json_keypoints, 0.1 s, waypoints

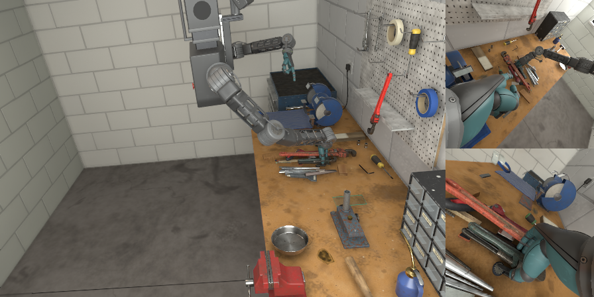R 557 -144 29, 3 -2 -100, 23 97 -1, 46, tips 15 16 124, 21 78 125, 4 76 125, -12 78 121. L 422 244 431, -79 -33 -51, -60 54 59, 0, tips 27 -84 87, 27 -143 97, 5 -40 64, -10 -37 59. Camera -38 -1742 1061, 3 88 -48, 99 -9 -11
{"right": {"points": [554.1, -141.8, 148.6, 549.8, -175.7, 29.0, 564.8, -111.9, 28.3], "thumb": [15.0, 16.0, 124.4], "index": [20.9, 77.6, 125.2], "middle": [4.0, 75.6, 125.0], "ring": [-12.1, 77.9, 121.1]}, "left": {"points": [517.5, 283.3, 491.9, 416.2, 248.9, 436.6, 428.2, 238.1, 424.8], "thumb": [26.5, -84.1, 87.1], "index": [26.7, -143.4, 97.0], "middle": [5.3, -40.3, 63.7], "ring": [-9.8, -37.4, 58.9]}}

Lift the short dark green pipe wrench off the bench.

{"right": {"points": [552.8, -140.2, 143.6, 549.1, -174.9, 24.0, 564.2, -110.1, 23.3], "thumb": [15.0, 15.9, 124.4], "index": [20.9, 77.4, 125.2], "middle": [4.3, 77.9, 125.5], "ring": [-12.8, 77.8, 121.4]}, "left": {"points": [517.1, 284.3, 491.9, 416.0, 249.2, 436.7, 428.2, 238.5, 424.9], "thumb": [26.5, -84.2, 87.0], "index": [26.7, -143.5, 96.4], "middle": [5.3, -39.9, 63.7], "ring": [-10.3, -37.2, 59.4]}}
